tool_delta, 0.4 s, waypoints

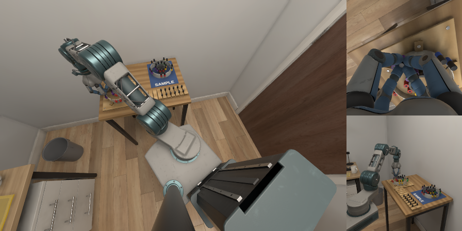R -453 595 481, 1 100 -4, 84 1 55, 5, tips 0 -17 156, 10 0 157, 0 7 151, -13 0 156. Base. Camera 651, 0 89 46, 100 0 0

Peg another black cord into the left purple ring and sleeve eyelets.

R498495499499499500502t500498500i502500500m500501500r498500500 B500500500
